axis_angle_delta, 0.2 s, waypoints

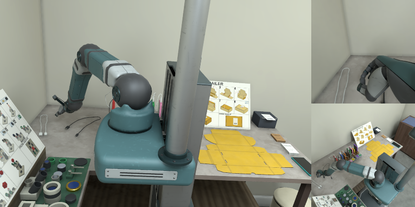R 467 -627 64, 67 -16 -72, -20 -98 4, 0, tips 17 39 106, 19 51 107, 6 44 68. Base. Camera 63 740 707, -10 -93 -37, -99 7 10

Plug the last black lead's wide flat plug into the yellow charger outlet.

position: -0.9 0.8 -1.1; rotation: -0.24 0.67 -0.70 0.1; thumb: 0.0 0.2 -0.1; index: 0.0 -0.1 -0.1; middle: 0.0 0.0 0.0
base: 0.0 0.0 0.0
